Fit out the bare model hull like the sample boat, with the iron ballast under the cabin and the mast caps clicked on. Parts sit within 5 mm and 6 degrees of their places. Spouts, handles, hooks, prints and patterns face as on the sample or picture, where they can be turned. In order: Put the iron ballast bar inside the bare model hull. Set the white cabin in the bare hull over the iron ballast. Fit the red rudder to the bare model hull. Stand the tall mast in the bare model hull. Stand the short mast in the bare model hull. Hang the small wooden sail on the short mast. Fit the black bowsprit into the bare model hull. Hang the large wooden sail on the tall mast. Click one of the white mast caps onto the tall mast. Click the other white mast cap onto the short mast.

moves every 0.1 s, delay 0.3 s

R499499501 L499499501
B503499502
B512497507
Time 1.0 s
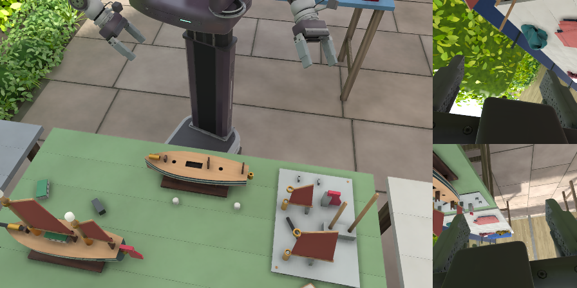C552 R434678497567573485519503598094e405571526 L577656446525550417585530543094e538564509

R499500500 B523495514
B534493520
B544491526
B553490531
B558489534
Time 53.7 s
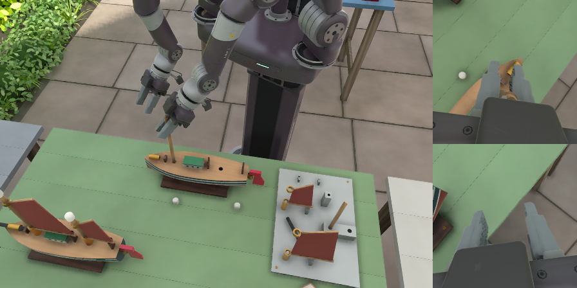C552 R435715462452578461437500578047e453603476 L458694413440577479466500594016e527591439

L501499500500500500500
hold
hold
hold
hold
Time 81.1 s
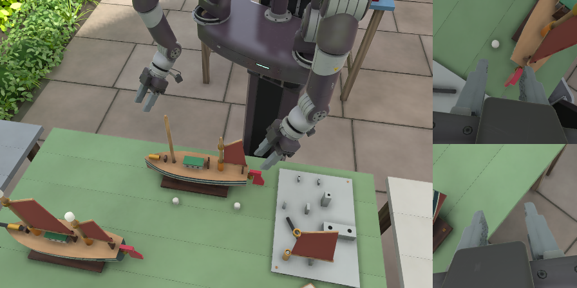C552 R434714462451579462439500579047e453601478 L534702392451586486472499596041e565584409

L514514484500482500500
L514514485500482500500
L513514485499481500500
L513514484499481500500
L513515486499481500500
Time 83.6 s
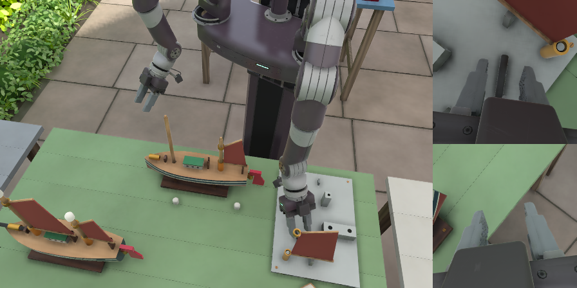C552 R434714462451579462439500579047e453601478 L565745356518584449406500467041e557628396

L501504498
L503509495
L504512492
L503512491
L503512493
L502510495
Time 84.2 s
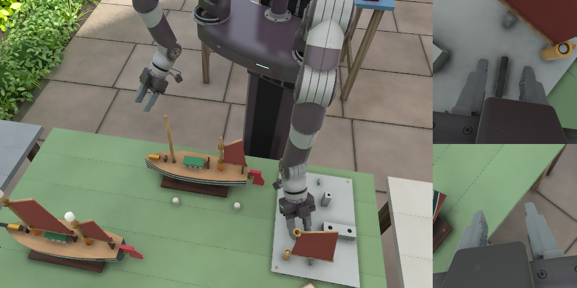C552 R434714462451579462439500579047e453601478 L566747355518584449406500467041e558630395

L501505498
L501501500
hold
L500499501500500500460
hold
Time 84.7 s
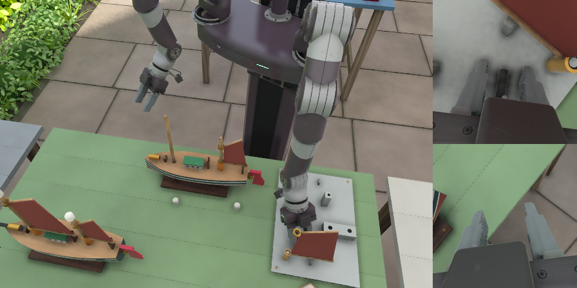C552 R434714462451579462439500579047e453601478 L567753351518584449406500467041e559636394

hold
hold
L501499501
hold
hold
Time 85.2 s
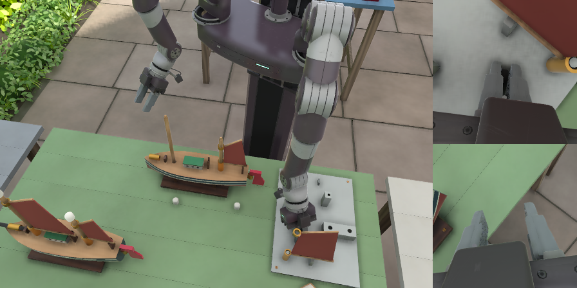C552 R434714462451579462439500579047e453601478 L567753351518584449406500467011e559636394

hold
L499490501
L498480501500502500500
L494469503500505499500
L489461505501508498500
L483456506501511497500
L480454507501513497500
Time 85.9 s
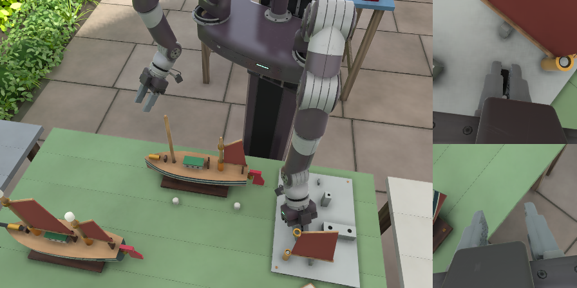C552 R434714462451579462439500579047e453601478 L566748351517584449405500469011e559632394

L477455508501513497500
L475457509501513496500
L473457509500513496500
L471458509500513497500
L469460510500513497500
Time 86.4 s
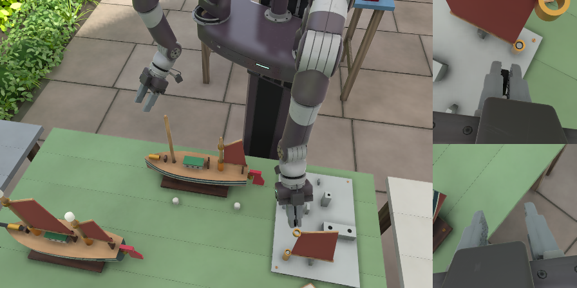C552 R434714462451579462439500579047e453601478 L556724355510584447401506491011e555609399

L468460510500513497500
L466461511500513497500
L465463511500513497500
L464465512500513497500
L463467512500513497500
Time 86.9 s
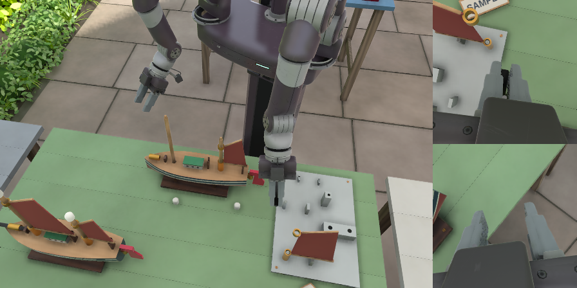C552 R434714462451579462439500579047e453601478 L540702360502584445402512514011e549589409

L461468513499514497500
L459469514499514497500
L458472515499513497500
L456474516499513497500
L455477516499514498500
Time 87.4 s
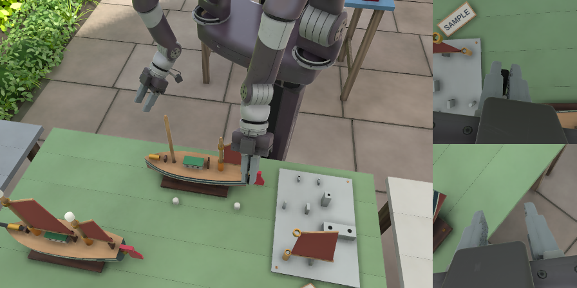C552 R434714462451579462439500579047e453601478 L519684367493583445409518538011e543574420

L455480517499514498500
L454483518498513498500
L453485518498513498500
L453489519498514498500
L453493520498513498500
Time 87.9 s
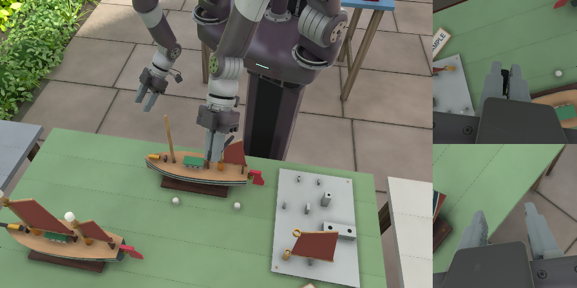C552 R434714462451579462439500579047e453601478 L495671375484582445422524558011e536565428

L453496520497513499500
L453500521497513499500
L454505521498513499500
L456509522498514499500
L457514522497514499500
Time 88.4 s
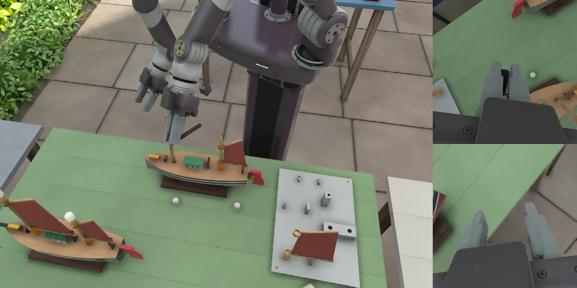C552 R434714462451579462439500579047e453601478 L469667386475581446440530574011e526567435

L459518522497513499500
L461522522497513500500
L463525522497513500500
L465528522497514500500
L467531522497514500500
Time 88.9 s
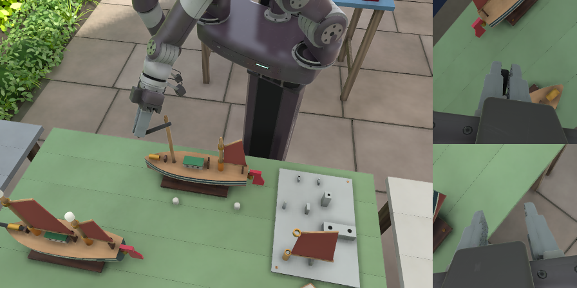C552 R433714462451579462439500579047e453601478 L445675398465579450460536585011e513577439

L471535521497513500500
L474537521497513501500
L476538521497513501500
L479540520497514501500
L484544519497514501500
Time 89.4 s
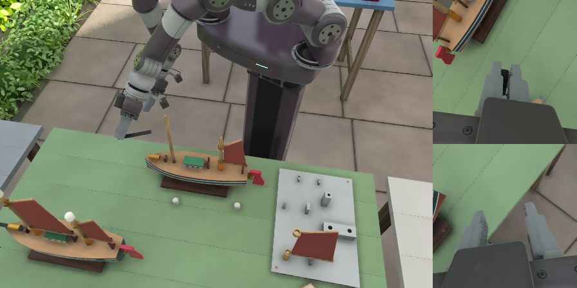C552 R433714462451579462439500579047e453601478 L427693410455577455482541589011e501595444

L487546520497514501500
L491546519497514501500
L496544517497513501500
L499535513498510501500
L500523508499507501500
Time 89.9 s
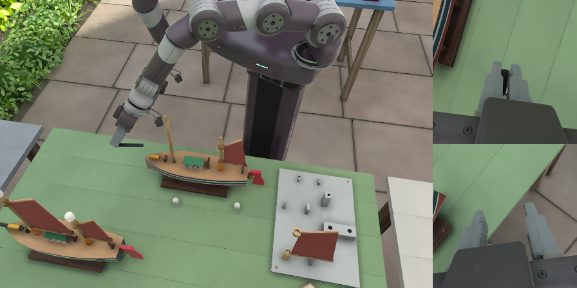C552 R433714462451579462439500579047e453601478 L417716421444575464505547588011e495618447

L501511504
hold
hold
hold
hold
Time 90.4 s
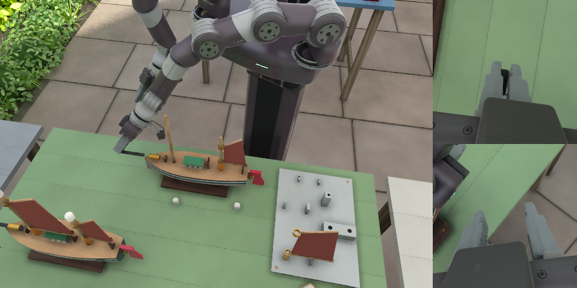C552 R434714462451579462439500579047e453601478 L416730426439573469516549586011e496634448

hold
L503499499
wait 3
L503499500
L505499500
L507499499
L507498499
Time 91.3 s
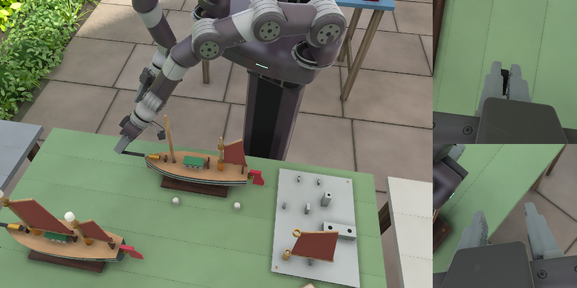C552 R433714462451579462439500579047e453601478 L416730425439573469516549586011e496634448

L508499499
L507499499
L507499499
L507499499
L507499499
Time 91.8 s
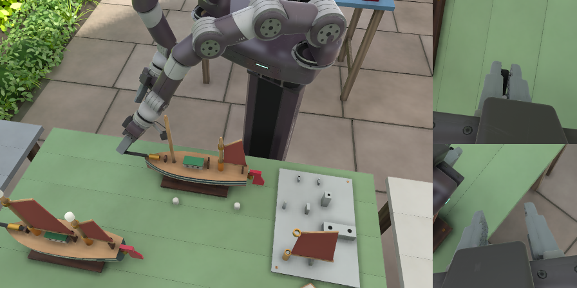C552 R434714462451579462439500579047e453601478 L419730425439573469516549586011e496633448

L507498499
L508499499
L508499499
L509499499
L510500499
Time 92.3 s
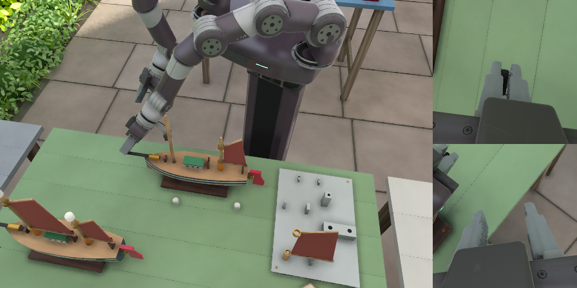C552 R433714462451579462439500579047e453601478 L422730424439573469516549586011e497631447

L510500499
L509499498
L509499498
L510499499
L509500499
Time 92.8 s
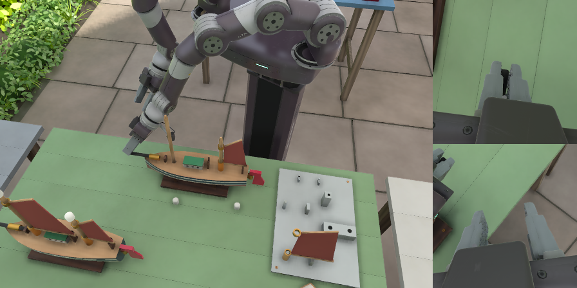C552 R433714462451579462439500579047e453601478 L424730424439573469516549586011e498630447

L510500499
L509499499
L509499499
L510500499
L510500499
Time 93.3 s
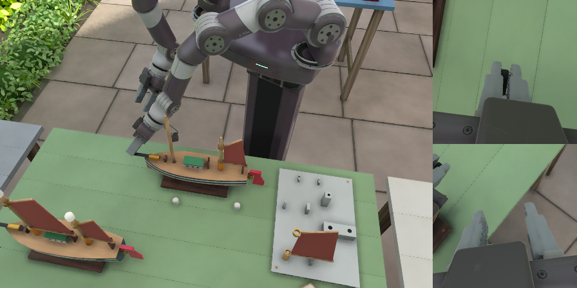C552 R433714462451579462439500579047e453601478 L428730423439573469516549586011e499628446

L509499499
L509499499
L509500498
L509500498
L509499499e506501499
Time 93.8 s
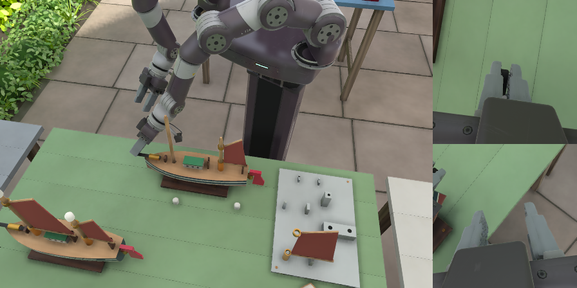C552 R433714462451579462439500579047e453601478 L431730423439573469516549586011e500627446

L509499499e506501500
Re500500500 L510499498e502498499
L509500498
L501500500
hold
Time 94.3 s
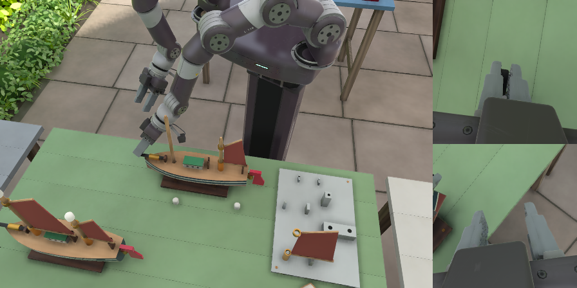C552 R433714462451579462439500579047e453601478 L433730422439573469516549586011e502627445

hold
hold
hold
hold
L501499500500500500514
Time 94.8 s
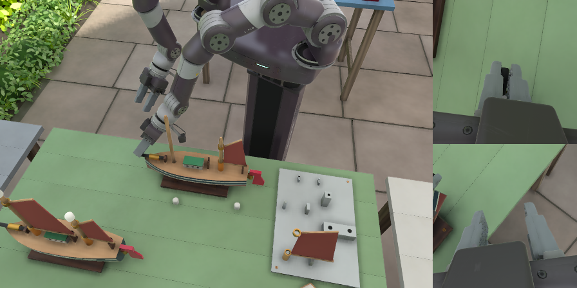C552 R434714462451579462439500579047e453601478 L434730422439573469516549586011e502627445

hold
hold
hold
L504496502
L509490504
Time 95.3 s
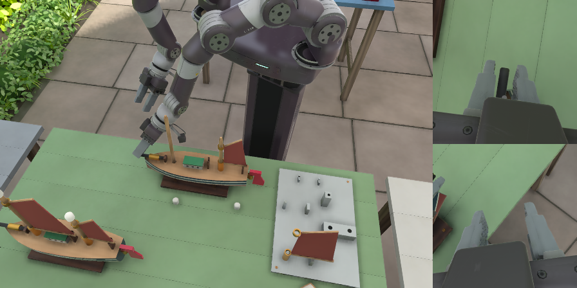C552 R434714462451579462439500579047e453601478 L434730422440573469516549586025e502627445

L516483507500500500512
L523477510501500500500
L528475511
L530475510502500500500
L532476508503500500500
L533478506503500500500
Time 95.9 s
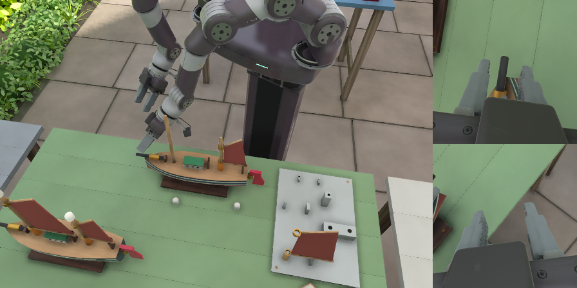C552 R433714462451579462439500579047e453601478 L440724425439574470516549586037e504618447

L534479504503500500500
L534480501503500500500
L535481499504500500500
L536482498504500499500
L536482497503500499500
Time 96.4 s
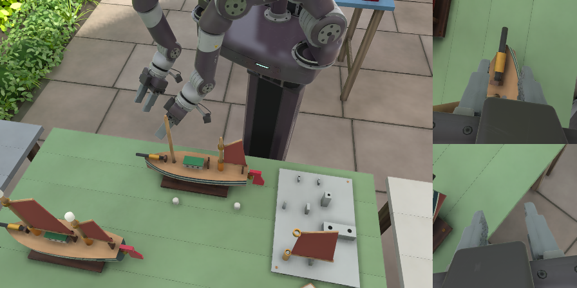C552 R433714462451579462439500579047e453601478 L457711429439575473516545588037e512602447

L536482495503500500500
L536484493503500500500e526482490
L535485491503500500500
L536485490503500500500
L536485489503500500500
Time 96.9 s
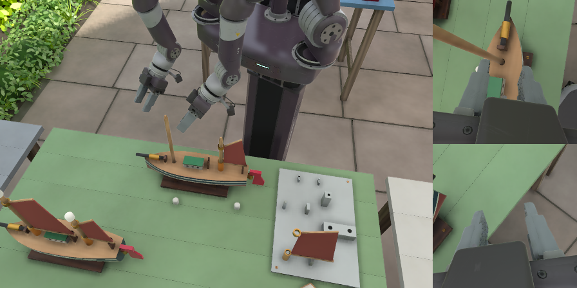C552 R433714462451579462439500579047e453601478 L475701427439576478517539591037e524589443

L536486487503500500500
L535488486503500500500
L535489485503500500500
L534489484503500500500
L534490483503500499500
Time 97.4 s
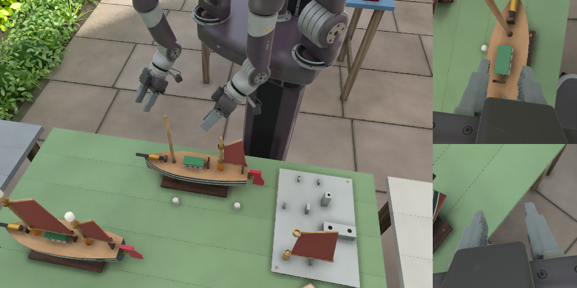C552 R434714462451579462439500579047e453601478 L494693421439577483517534593037e538580436

L534490482502500500500
L534491481502500500500
L533492480503500500500
L533493479503500500500
L533494478503500499500
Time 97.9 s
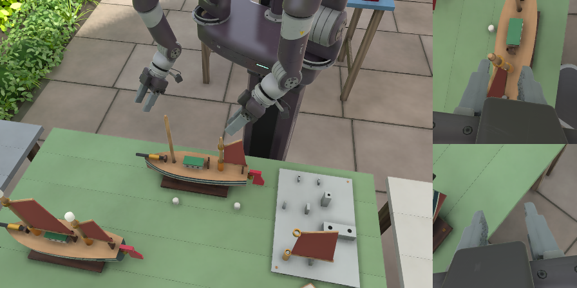C552 R434714462451579462439500579047e453601478 L513687413439578487517529594037e553573426

L533495477503500499500
L532496476503500500500
L531497476503500500500
L531498476503500500500
L530498475503499500500
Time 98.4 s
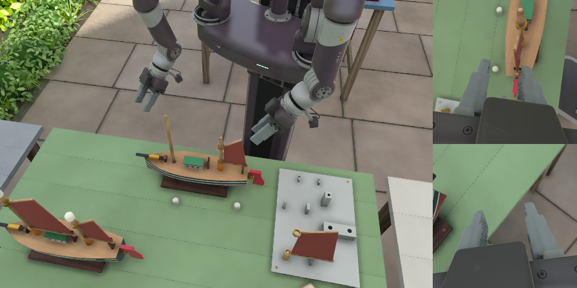C552 R434714462451579462439500579047e453601478 L530684401439579492518523596037e568570416

L530499474502499499500
L530500473502500499500
L529501473503500500500
L528502473503500500500
L526503472503500500500
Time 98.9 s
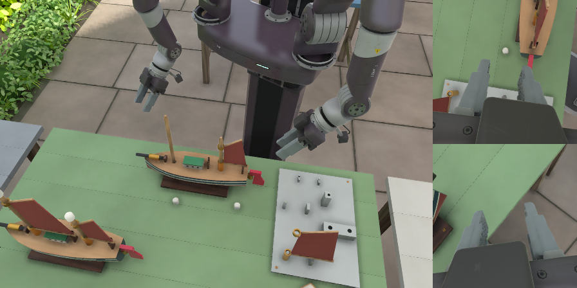C552 R434714462451579462439500579047e453601478 L546683388438578496517518597037e580570408

L526503472503500500500
L525504472502500499500
L524506472502500499500
L523507471502500500500
L522508470502500500500
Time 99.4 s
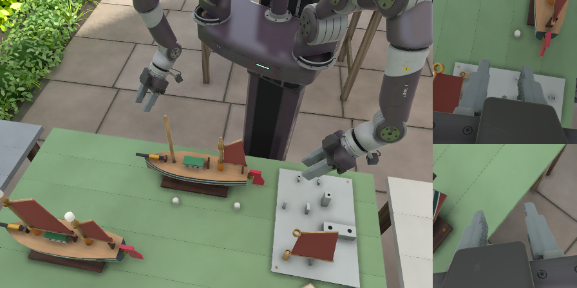C552 R434714462451579462439500579047e453601478 L561684372437578502517512598037e589576400

L521509470503500500500
L520510470503500500500
L518512470502499500500
L517515469502499500500
L515518468502500500500
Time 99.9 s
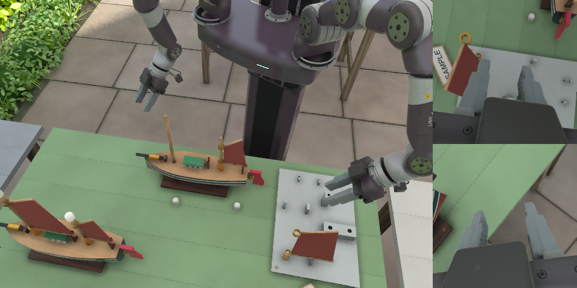C552 R434714462451579462439500579047e453601478 L573688355438578507518506598037e596588392

L511518471502500501500
L506516478
L503511487500499500500
L501504495
hold
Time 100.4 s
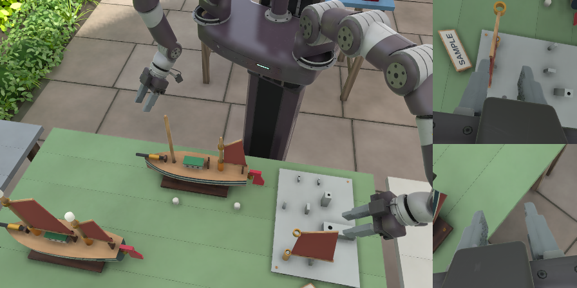C552 R434714462451579462439500579047e453601478 L582697338437577511519501598037e600610383

hold
L499499501500500500500
hold
hold
hold
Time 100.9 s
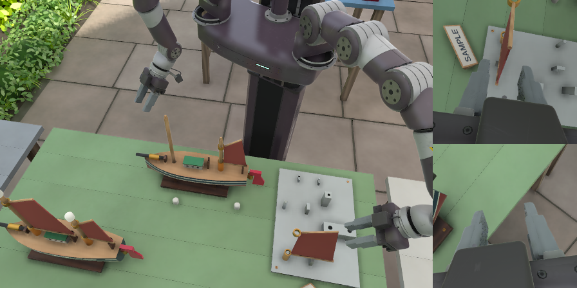C552 R434714462451579462439500579047e453601478 L583700335437577511518500598037e601617382

hold
L498498503
L498498503
hold
hold
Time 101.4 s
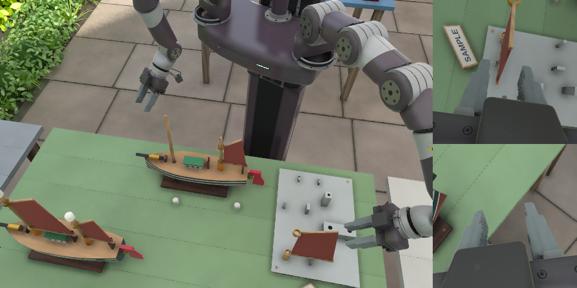C552 R434714462451579462439500579047e453601478 L583700335437577511518500598037e600617382

L495504503
L490510504
L486514504
L484517504
L484518504
L485518504
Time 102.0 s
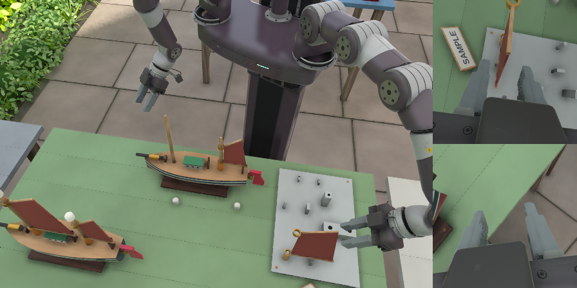C552 R434714462451579462439500579047e453601478 L580703335437577511518500598037e599617382

L487515504
L489512504
L493506503
hold
hold
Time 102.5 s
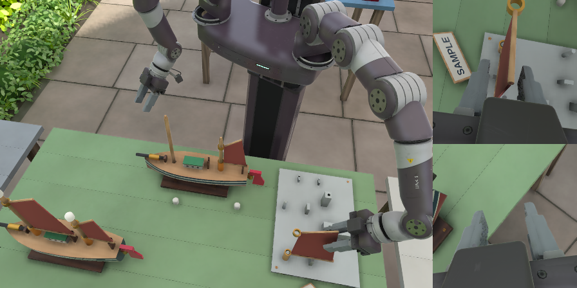C552 R434714462451579462439500579047e453601478 L572713337437577512518500598037e595622380

L500499501500500500463
hold
hold
hold
hold
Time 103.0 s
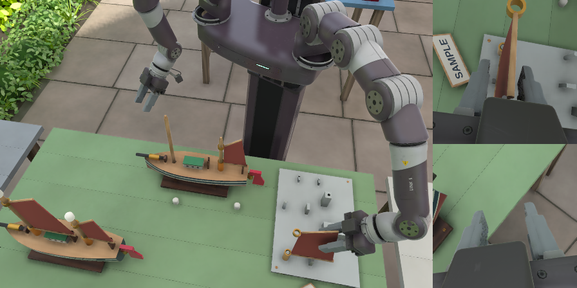C552 R434714462451579462439500579047e453601478 L571715337437577512518500598025e594623380

hold
L500491502
L500482502
L499476502
L498471503
L494467506
